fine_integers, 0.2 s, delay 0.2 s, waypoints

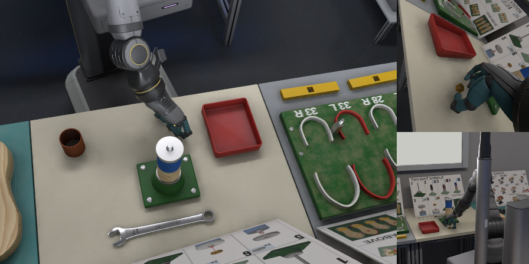R 538 -44 3, 0 0 -100, 92 39 0, 23, tips 14 16 91, 13 67 91, 5 36 62. Camera 941 -248 824, -39 27 -88, 43 90 9
53792,-4369,283,-17356,-26184,-8,2308,1375,1579,9063,1319,6683,9130,510,3612,6154

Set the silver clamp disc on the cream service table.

53826,-4361,2876,-17349,-26193,10,2637,1371,1323,9032,1294,6617,9122,511,3613,6209
